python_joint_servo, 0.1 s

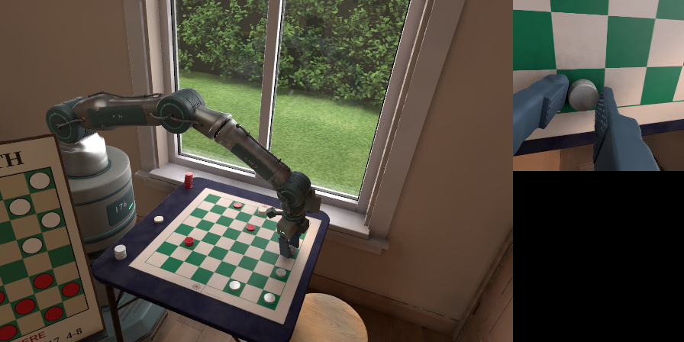R joints 4 69 52 16 57 8, 785 4 735, 7 22 -97, 34 91 23, 33. Torso joints 104. Base. Camera 856 -853 1484, -21 84 -50, 96 28 7
arm.servo_j([0.070, 1.206, 0.902, 0.274, 0.992, 0.136])
arm.gripper.move(0.033)
torso.move(0.104)
base.move(0.000, 0.000, 0.000)

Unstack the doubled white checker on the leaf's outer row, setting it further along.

arm.gripper.move(0.025)
